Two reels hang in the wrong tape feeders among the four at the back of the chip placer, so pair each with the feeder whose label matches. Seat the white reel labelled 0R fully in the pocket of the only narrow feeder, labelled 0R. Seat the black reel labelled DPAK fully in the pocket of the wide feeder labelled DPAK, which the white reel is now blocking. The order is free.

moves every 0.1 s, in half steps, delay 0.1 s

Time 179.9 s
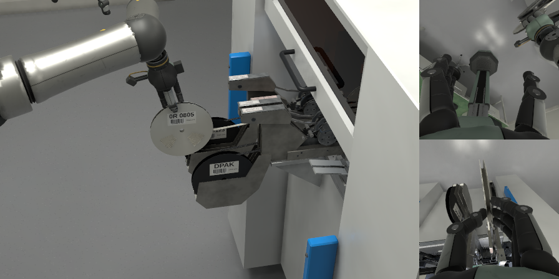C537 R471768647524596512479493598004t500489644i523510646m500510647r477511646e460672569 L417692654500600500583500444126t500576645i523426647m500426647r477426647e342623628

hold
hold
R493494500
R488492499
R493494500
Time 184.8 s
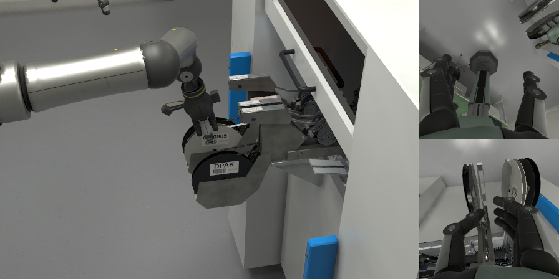C537 R495778625524596512479493598016t500482645i523516646m500517646r477517646e469677548 L417692654500600500583500444126t500576645i523426647m500426647r477426647e342623628

R507506460
R507514478
R506520489
R501512496
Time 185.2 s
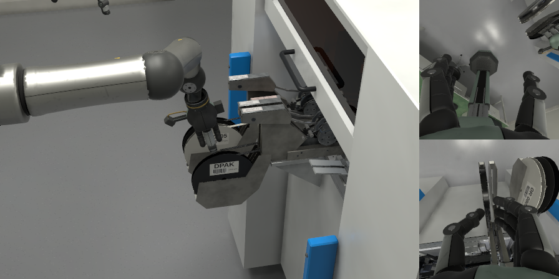C537 R497781619523596512479493598016t500482645i523516646m500517646r477517646e470678544 L416692654500600500583500444126t500576645i523426647m500426647r477426647e342623628

hold
hold
hold
R497498500
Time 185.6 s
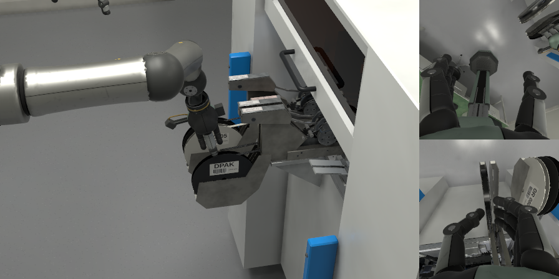C537 R497782619523596512479493598016t500482645i523516646m500517646r477517646e470679543 L416692654500600500583500444126t500576645i523426647m500426647r477426647e342623628

R499502502t500497500i500502500m500502500r500502500
R502510501
R506520502e496506519
R507528500
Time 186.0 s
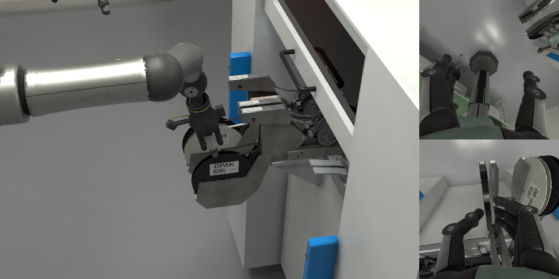C537 R498785619523597512479493598020t500480645i523518646m500518646r477518646e470679545 L416692654500600500583500444126t500576645i523426647m500426647r477426647e342623628

R506524502
R503520500
R500512500
hold
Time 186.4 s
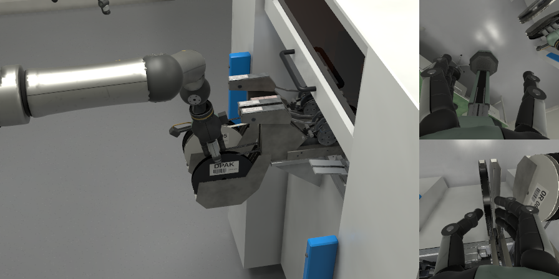C537 R500790619523596512479493598021t500480645i523518646m500518646r477518646e469682547 L417692654500600500583500444126t500576645i523426647m500426647r477426647e342623628

R498498499
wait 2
Rt500504500i500497500m500498500r500497500
Rt500505500i500496500m500496500r500496500
Rt500505500r500496500
Rt500505500i500496500m500496500r500496500
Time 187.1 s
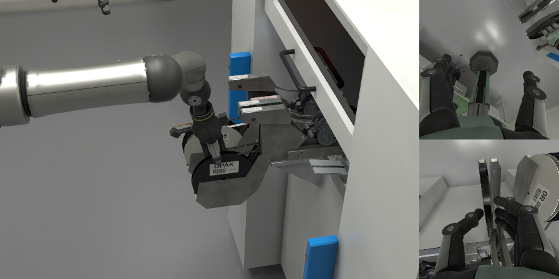C537 R500790619523596512479493598016t500482645i523516646m500516646r477516646e469682547 L416692654500600500583500444126t500576645i523426647m500426647r477426647e342623628

Rt500505500i500496500m500496500r500496500
Rt500499500i500496500r500496500
Ri500501500m500499500r500501500
Rt500510496i500497499m500497499r500496499
Rt500520491i500493497m500493497r500493497
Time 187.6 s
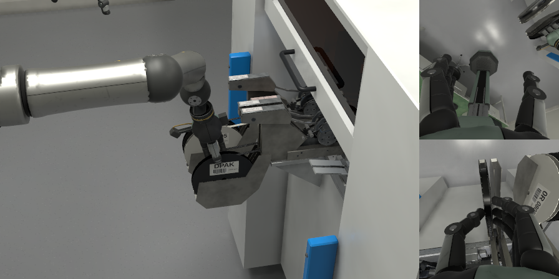C537 R500790619523596512479493598013t500483645i523513647m500513646r477513647e469682547 L416692654500600500583500444126t500576645i523426647m500426647r477426647e342623628

Rt500525488i500488495m500490496r500488495
R494490498t500522489m500489495r500488495
R488478499i500488495r500487495
R480464497m500488495
